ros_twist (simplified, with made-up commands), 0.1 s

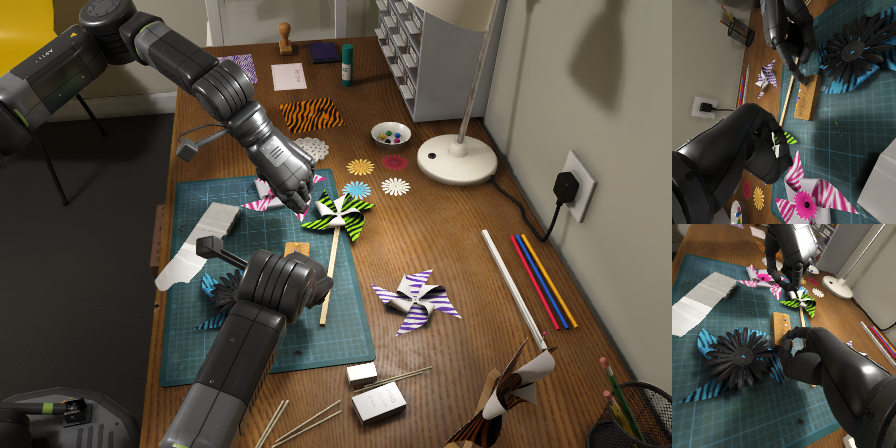R 563 -56 770, -20 17 -97, 62 79 1, 0, tips 33 78 94, 29 110 121, 5 40 64, -10 37 59, -22 38 55. L 607 123 807, 19 23 -95, -55 83 8, 0, tips 18 -39 106, 19 -53 107, 6 -44 65, -10 -41 58, -21 -41 53. Camera 520 -628 1454, 16 72 -68, 98 -22 0

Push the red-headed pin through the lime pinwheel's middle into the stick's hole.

right_twist: {linear: {x: 0.000, y: 0.000, z: 0.000}, angular: {x: 0.00, y: 0.00, z: 0.00}}
right_gripper: {position: 0.000}
right_thumb: {thumb_x: 0.000, thumb_y: 0.000, thumb_z: 0.000}
right_index: {index_x: 0.000, index_y: 0.000, index_z: 0.000}
right_middle: {middle_x: 0.000, middle_y: 0.000, middle_z: 0.000}
right_ring: {ring_x: 0.000, ring_y: 0.000, ring_z: 0.000}
right_little: {little_x: 0.000, little_y: 0.000, little_z: 0.000}
left_twist: {linear: {x: -0.004, y: -0.016, z: -0.005}, angular: {x: 0.23, y: -0.30, z: 0.61}}
left_gripper: {position: 0.000}
left_thumb: {thumb_x: 0.000, thumb_y: 0.000, thumb_z: 0.000}
left_index: {index_x: 0.000, index_y: 0.000, index_z: 0.000}
left_middle: {middle_x: 0.000, middle_y: 0.000, middle_z: 0.000}
left_ring: {ring_x: 0.000, ring_y: 0.000, ring_z: 0.000}
left_little: {little_x: 0.000, little_y: 0.000, little_z: 0.000}
